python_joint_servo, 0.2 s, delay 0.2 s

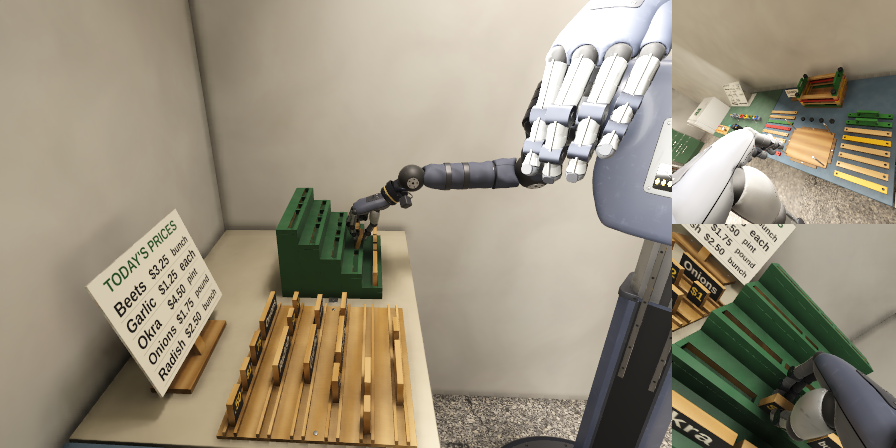R joints -53 18 63 106 47 -40 0, 118 -685 108, 6 -20 -98, 67 -71 19, 7, tips 15 35 125, 23 58 125, 6 57 125, -10 43 56, -22 42 51. L joints 118 7 -81 87 81 -97 79, 504 -68 536, 0 0 -100, -100 0 0, 96, tips 15 12 123, 21 -106 124, 4 -106 125, -13 -107 122, -28 -104 102. Torso joints 804. Base. Camera 900 53 633, -62 -67 -41, -72 69 -3
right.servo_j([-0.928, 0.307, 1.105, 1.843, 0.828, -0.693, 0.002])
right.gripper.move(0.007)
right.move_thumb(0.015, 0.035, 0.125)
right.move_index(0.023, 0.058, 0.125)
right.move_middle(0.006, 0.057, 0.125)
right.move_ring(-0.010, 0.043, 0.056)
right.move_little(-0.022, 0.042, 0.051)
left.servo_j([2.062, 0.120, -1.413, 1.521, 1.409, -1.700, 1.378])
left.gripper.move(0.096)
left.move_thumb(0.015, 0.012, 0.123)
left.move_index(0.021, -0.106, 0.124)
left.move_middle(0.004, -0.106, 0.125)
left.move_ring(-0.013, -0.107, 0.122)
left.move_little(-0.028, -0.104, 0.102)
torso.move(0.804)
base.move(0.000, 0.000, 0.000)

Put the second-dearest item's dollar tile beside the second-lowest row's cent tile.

right.servo_j([-0.903, 0.360, 1.130, 1.768, 0.943, -0.784, -0.071])
right.gripper.move(0.000)
right.move_thumb(0.016, 0.051, 0.120)
right.move_index(0.022, 0.052, 0.123)
right.move_middle(0.006, 0.050, 0.122)
right.move_little(-0.021, 0.042, 0.051)
left.servo_j([2.063, 0.120, -1.412, 1.521, 1.410, -1.701, 1.378])
